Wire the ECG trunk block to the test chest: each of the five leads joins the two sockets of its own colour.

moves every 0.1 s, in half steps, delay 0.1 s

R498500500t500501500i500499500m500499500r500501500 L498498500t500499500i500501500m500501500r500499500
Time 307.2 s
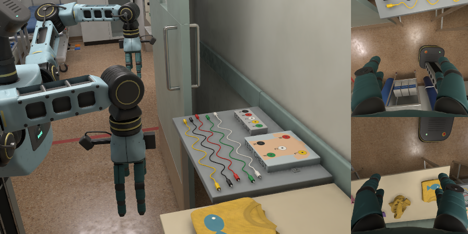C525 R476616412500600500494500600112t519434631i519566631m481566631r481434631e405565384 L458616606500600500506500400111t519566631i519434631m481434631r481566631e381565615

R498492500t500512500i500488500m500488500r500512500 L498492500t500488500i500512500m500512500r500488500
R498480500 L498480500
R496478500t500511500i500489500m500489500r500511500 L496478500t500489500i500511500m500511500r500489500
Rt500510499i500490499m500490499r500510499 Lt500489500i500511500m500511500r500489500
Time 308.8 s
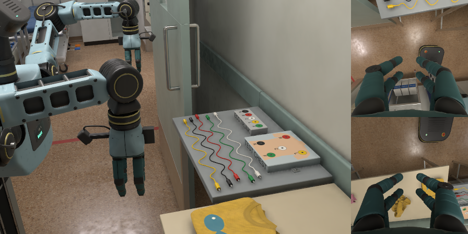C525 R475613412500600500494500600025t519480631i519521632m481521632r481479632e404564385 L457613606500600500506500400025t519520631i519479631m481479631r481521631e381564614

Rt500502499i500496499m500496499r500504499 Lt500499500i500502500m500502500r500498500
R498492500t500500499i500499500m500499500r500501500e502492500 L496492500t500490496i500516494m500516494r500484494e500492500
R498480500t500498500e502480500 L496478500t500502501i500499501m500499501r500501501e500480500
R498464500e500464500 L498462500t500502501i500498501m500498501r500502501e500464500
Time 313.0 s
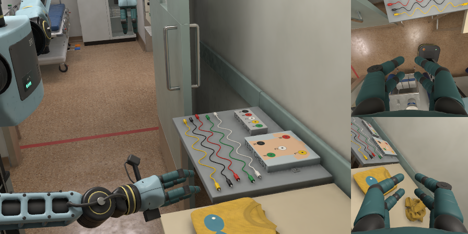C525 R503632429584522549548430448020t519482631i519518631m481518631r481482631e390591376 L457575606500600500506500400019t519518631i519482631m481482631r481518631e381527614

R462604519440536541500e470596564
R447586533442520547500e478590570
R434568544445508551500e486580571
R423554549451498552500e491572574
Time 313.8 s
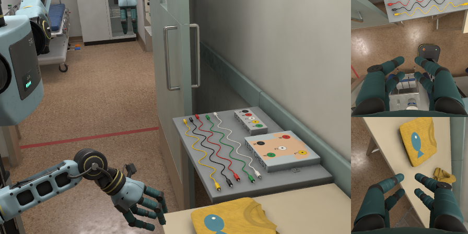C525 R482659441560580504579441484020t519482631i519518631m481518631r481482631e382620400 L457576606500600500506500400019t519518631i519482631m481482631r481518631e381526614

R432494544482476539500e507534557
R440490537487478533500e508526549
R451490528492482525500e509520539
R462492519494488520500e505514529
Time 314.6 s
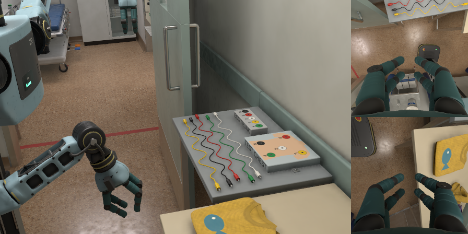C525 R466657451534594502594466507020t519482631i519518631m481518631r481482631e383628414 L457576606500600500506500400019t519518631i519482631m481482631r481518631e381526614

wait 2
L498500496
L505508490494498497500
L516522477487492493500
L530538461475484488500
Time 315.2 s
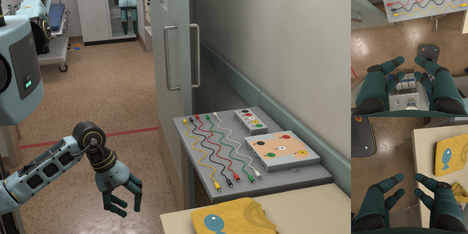C525 R466657451534594502594466507020t519482631i519518631m481518631r481482631e383628414 L458577605500600498507498400019t519518631i519482631m481482631r481518631e382527615

L543554442461476482500
L555564423448468479500e512550527
L565568403434456478500e513562531
L572564388421444481500e513576533
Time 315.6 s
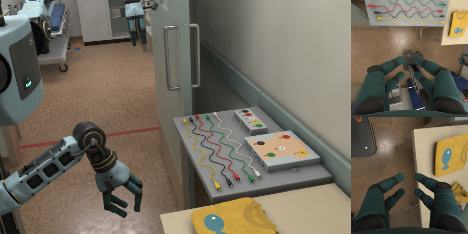C525 R466657451534594502594466507020t519482631i519518631m481518631r481482631e384628414 L467587594512596475521473406019t519518631i519482631m481482631r481518631e384533618

L577554378407430488500e513594535
L581542377392418496500e513606531
L583528385379408507500
L583518405368398520500
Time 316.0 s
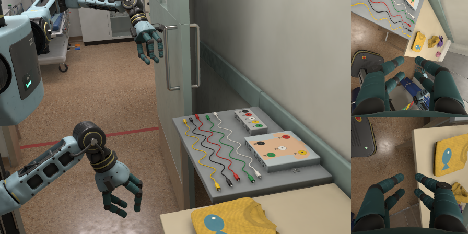C525 R466657451534594502594466507020t519482631i519518631m481518631r481482631e383628414 L481596573537569438551429451019t519518631i519482631m481482631r481518631e386547624

L580516433358392535500
L574526464351388549500e490642499
L560544497346386556500
L544564528348384561500
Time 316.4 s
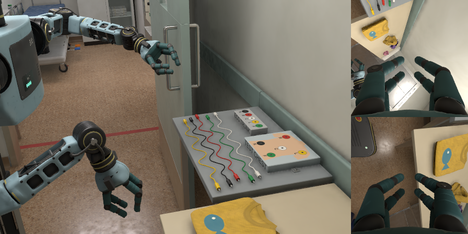C525 R466657451534594502594466507020t519482631i519518631m481518631r481482631e383628414 L496598562573522435565446554019t519518631i519482631m481482631r481518631e387570626

L525580554354384561500e470646455
L505592573366384558500
L479606578382386558500e464634426
L450624568396392563500e462628412
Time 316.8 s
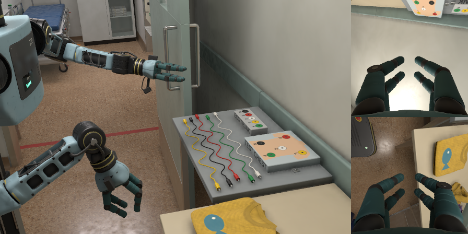C525 R466657451534594502594466507020t519482631i519518631m481518631r481482631e383628414 L502612573597516484510534594019t519518631i519482631m481482631r481518631e382595620

L422638543405402568500e463614402
L399640511413414570500e465598398
L383632481423428573500e469582399
L377614459431440570500e473568403
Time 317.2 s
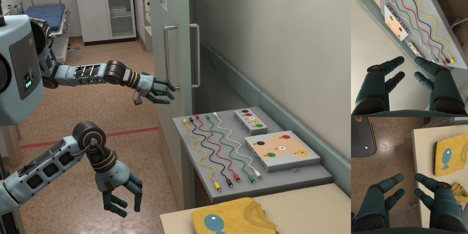C525 R466657451534594502594466507020t519482631i519518631m481518631r481482631e383628414 L488637581581556518444567548019t519518631i519482631m481482631r481518631e375615604

L380592445440452567500e478554412
L391570440451462558500e483540422
L407548443459472549500e488530435
L426530451468482539500e491522447
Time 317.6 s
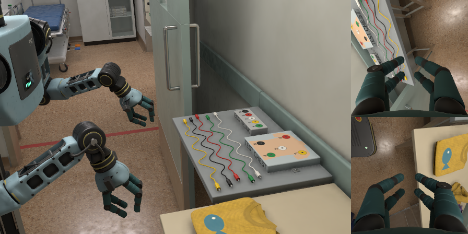C525 R466657451534594502594466507020t519482631i519518631m481518631r481482631e384628414 L467653572549586511413549506019t519518631i519482631m481482631r481518631e370625588

L447518465477488528500
L470510479488494517500
hold
hold
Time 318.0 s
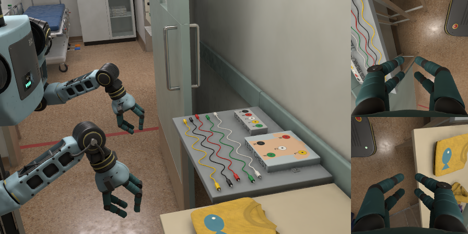C525 R466657451534594502594466507020t519482631i519518631m481518631r481482631e384628414 L458657566535594503406535494019t519518631i519482631m481482631r481518631e368628581

hold
L498498500
B503502501
B510507502
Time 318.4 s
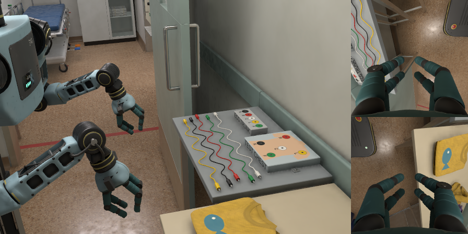C525 R466657451534594502594466507020t519482631i519518631m481518631r481482631e384628414 L458657566534594503406534494019t519518631i519482631m481482631r481518631e368628581

R500500502 B518512504
B526517506
B533522508
B540527509
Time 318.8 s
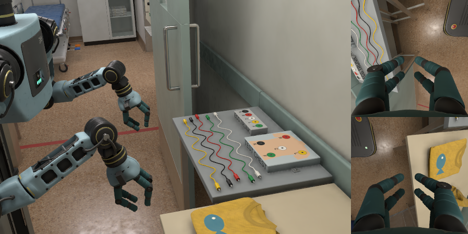C525 R474657458534594503593465508020t519482631i519518631m481518631r481482631e391628419 L465657573534594503406534493019t519518631i519482631m481482631r481518631e374628586

B545531511
L502502502498500500500 B549534512
B552536513
L500500502 B555537513
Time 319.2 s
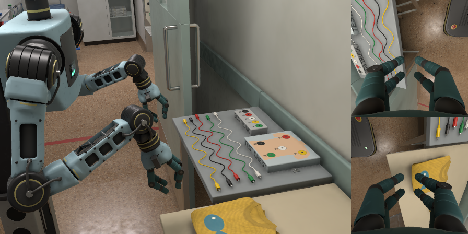C525 R495657477534594504593466511020t519482631i519518631m481518631r481482631e412628434 L482657592534594504407534490019t519518631i519482631m481482631r481518631e389628600

B557538513
B558539513
B557539514
B555538513
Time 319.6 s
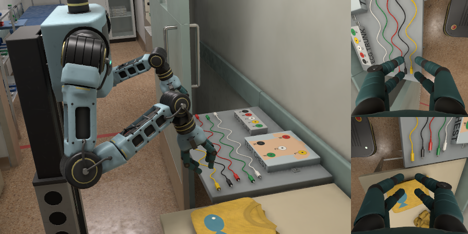C525 R519657501534594505593466515020t519482631i519518631m481518631r481482631e437628454 L502657614534594505407534486019t519518631i519482631m481482631r481518631e408628619

B552536512
L494498499 B548533511
B544530511
B538526509
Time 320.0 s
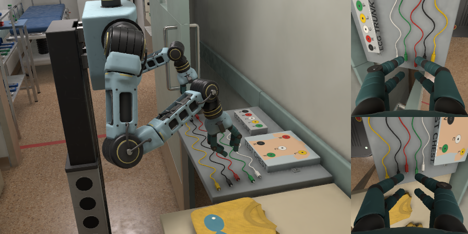C525 R540657523533594506592466519020t519482631i519518631m481518631r481482631e460628473 L518657636534594506408534482019t519518631i519482631m481482631r481518631e425628638

B532521508
B525517506
B518512504
B509506502
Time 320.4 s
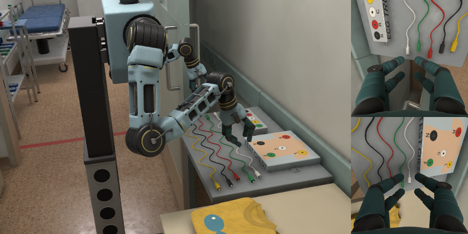C525 R552657536533594507592466521020t519482631i519518631m481518631r481482631e475628486 L528657649533594507408534480019t519518631i519482631m481482631r481518631e435628649

hold
hold
hold
hold
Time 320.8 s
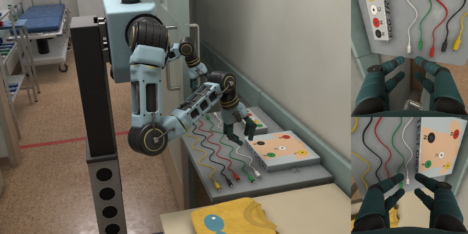C525 R552657537534594507592466521020t519482631i519518631m481518631r481482631e477628488 L528657650534594507408534480019t519518631i519482631m481482631r481518631e437628651

hold
hold
hold
hold
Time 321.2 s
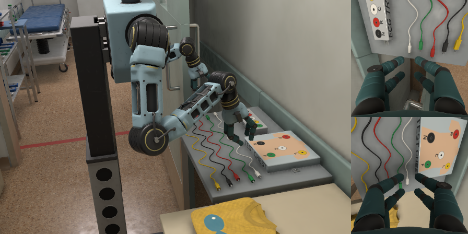C525 R553657537533594507592466521020t519482631i519518631m481518631r481482631e477628488 L528657650533594507408534480019t519518631i519482631m481482631r481518631e437628651

E500501
E498515
E495537
E493554
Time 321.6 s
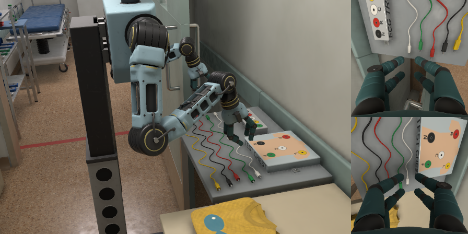C525 R553657537533594507592466521020t519482631i519518631m481518631r481482631e477628488 L528657650534594507408534480019t519518631i519482631m481482631r481518631e437628651

E493553
hold
hold
hold
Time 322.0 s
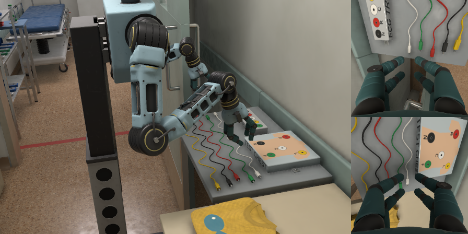C525 R553657537533594507592466521020t519482631i519518631m481518631r481482631e477628488 L528657650534594507408534480019t519518631i519482631m481482631r481518631e437628651

hold
hold
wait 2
R490510490498500508500 L490510490498500508500
R481522482497500516500 L482522480497500516500
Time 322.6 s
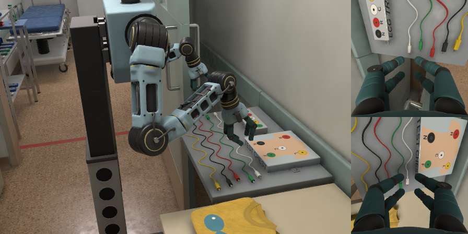C525 R553657537533594507592466521020t519482631i519518631m481518631r481482631e477628488 L528657650533594507408534480019t519518631i519482631m481482631r481518631e437628651

R475538472495500525500 L475538472495500525500
R474548470494500529500 L472548468494498529500
R474556468493500533500 L472556468493498533500
R476560470493500533500 L474560470493500533500
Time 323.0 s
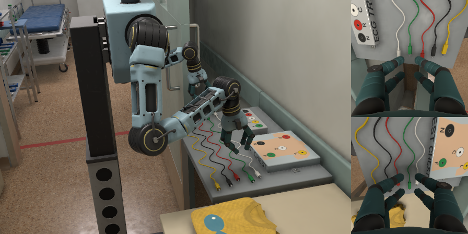C525 R548664533519598504596481522020t519482631i519518631m481518631r481482631e477628488 L524664645519598504404519479019t519518631i519482631m481482631r481518631e439629650

R478558477494500529500 L478558477494500529500
R483550482493500523500 L483550482495500523500
R490530490495500513500 L490530490
L495512495499500506500
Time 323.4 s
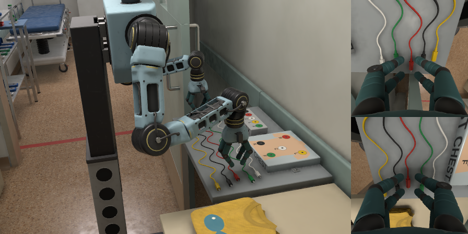C525 R545674528502600500598498522020t519482631i519518631m481518631r481482631e479628488 L520674641502600501402502478019t519518631i519482631m481482631r481518631e444631648

R496502499 L496502499
hold
hold
hold
hold
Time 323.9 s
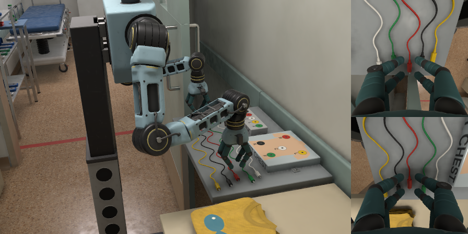C525 R545675528500600500598500522020t519482631i519518631m481518631r481482631e480629489 L520675641500600500402500478019t519518631i519482631m481482631r481518631e444631647

hold
R498522502500502500500 L498520500
R497542504500504500500 L498542500
R497548504 L498548500
R500538500 L500540500
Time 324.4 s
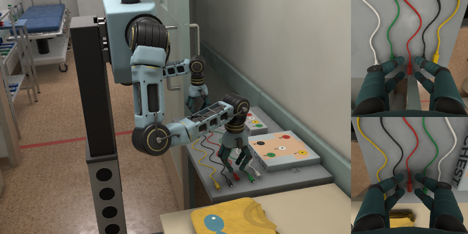C525 R544680528500600500598500521020t519482631i519518631m481518631r481482631e479629489 L520680641500600501402500478019t519518631i519482631m481482631r481518631e444631647

R498528500 L498528500
R498520500t500504501i500494500m500494500r500506500 L498522500t500495500i500505500m500505500r500495500
R498518500 L498518500
R498516500t500504500 L498516500t500495500i500505500m500505500r500495500
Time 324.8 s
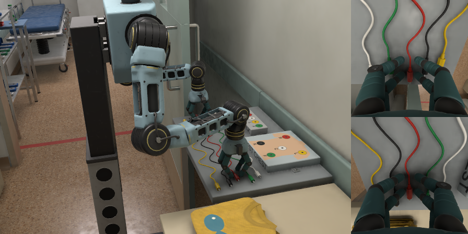C525 R545685528500600500598500520017t519483631i519516631m481516631r481484631e479629490 L520685641500600501402500478016t519516631i519484631m481484631r481516631e444631647

R498514500t500506500i500494500m500494500r500506500 L498514500t500495500i500505500m500505500r500495500
R500516500i500494500m500499500r500501500 L500516500t500495500i500505500m500501500r500495500
Rt500505500 Lt500495500i500505500r500501500
R502518500t500505500i500494500 Lt500495500i500505500m500501500
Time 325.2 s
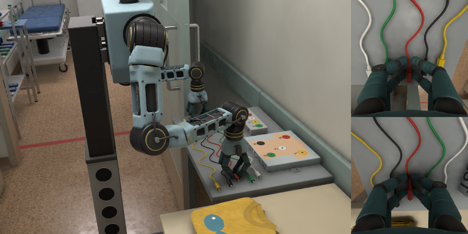C525 R544685528501600500598499520004t519489631i519510631m481515632r481487631e479629490 L519685641501600501402501478005t519510631i519489631m481485631r481513631e444631647

Rt500505500i500494500 Lt500495500i500505500m500501500
Rt500505500
Rt500506500i500494500 L502516500500500502500t500495500i500505500
Lt500495500i500506500
